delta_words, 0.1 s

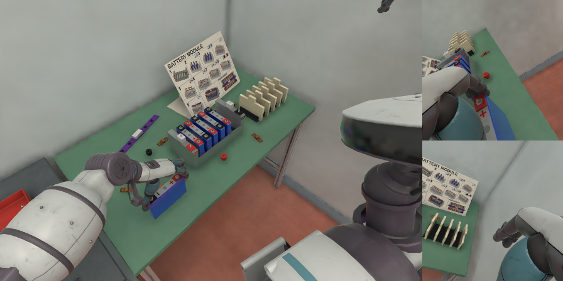R 575 304 760, 0 100 0, -50 0 87, 119, tips 21 -13 152, 30 130 154, 6 130 155. L -160 702 407, 0 100 0, -68 0 -73, 119, tips 23 26 145, 30 -138 148, 6 -137 150. Base. Camera 850, -1 75 66, 100 2 0

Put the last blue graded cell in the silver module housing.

R right 1t500500500 L right 7 up 42 away 11 ccw 2t497479506i499522506m500510502 B500500500
